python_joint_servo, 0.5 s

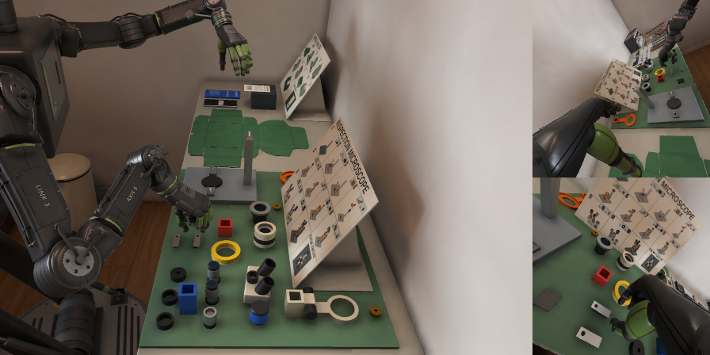R joints 23 42 -51 128 10 -94 70, 392 -177 74, -2 -1 -100, 98 -21 -1, 15, tips 15 25 124, 16 67 125, 6 43 74, -10 40 66, -21 39 59. L joints 76 49 -50 61 109 -88 -61, 567 313 312, 6 -17 -98, -31 93 -18, 96, tips 15 12 123, 21 -106 124, 4 -106 125, -13 -107 122, -28 -104 102. Torso joints 439. Base. Camera 322 -1031 778, 23 81 -54, 97 -24 6
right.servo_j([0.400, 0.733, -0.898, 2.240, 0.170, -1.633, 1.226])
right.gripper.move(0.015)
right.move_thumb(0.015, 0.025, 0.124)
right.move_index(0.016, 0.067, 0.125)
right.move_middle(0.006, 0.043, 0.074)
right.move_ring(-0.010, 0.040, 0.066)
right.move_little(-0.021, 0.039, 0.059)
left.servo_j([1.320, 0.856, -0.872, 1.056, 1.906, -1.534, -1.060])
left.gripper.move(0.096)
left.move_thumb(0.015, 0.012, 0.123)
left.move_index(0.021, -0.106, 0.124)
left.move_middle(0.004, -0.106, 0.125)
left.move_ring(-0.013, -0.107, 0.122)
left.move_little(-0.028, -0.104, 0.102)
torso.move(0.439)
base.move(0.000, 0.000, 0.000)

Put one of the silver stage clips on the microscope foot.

right.servo_j([0.376, 0.726, -0.913, 2.195, 0.136, -1.581, 1.232])
right.gripper.move(0.018)
right.move_thumb(0.015, 0.024, 0.124)
right.move_index(0.015, 0.070, 0.125)
right.move_middle(0.006, 0.043, 0.075)
right.move_ring(-0.009, 0.040, 0.066)
right.move_little(-0.021, 0.039, 0.060)
